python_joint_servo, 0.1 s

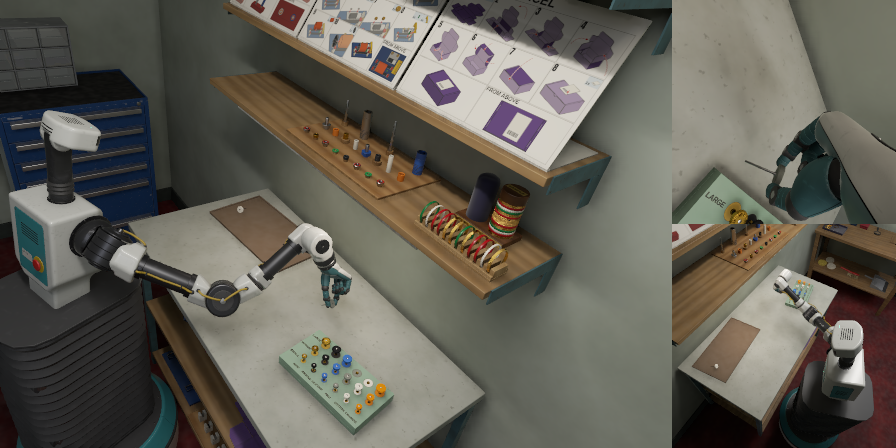R joints 52 53 73 26 -101 -25, 458 -666 130, -37 -35 -86, 93 -14 -34, 10, tips 15 28 125, 16 62 126, 7 44 68, -10 41 60, -22 40 54. Torso joints 238. Base. Camera -521 -1205 1189, 71 41 -57, 57 -81 13
arm.servo_j([0.913, 0.922, 1.272, 0.456, -1.760, -0.441])
arm.gripper.move(0.010)
arm.move_thumb(0.015, 0.028, 0.125)
arm.move_index(0.016, 0.062, 0.126)
arm.move_middle(0.007, 0.044, 0.068)
arm.move_ring(-0.010, 0.041, 0.060)
arm.move_little(-0.022, 0.040, 0.054)
torso.move(0.238)
base.move(0.000, 0.000, 0.000)

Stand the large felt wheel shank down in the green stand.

arm.servo_j([0.793, 1.020, 1.254, 0.382, -1.629, -0.309])
arm.gripper.move(0.000)
arm.move_thumb(0.016, 0.033, 0.124)
arm.move_index(0.016, 0.058, 0.125)
arm.move_little(-0.021, 0.040, 0.054)
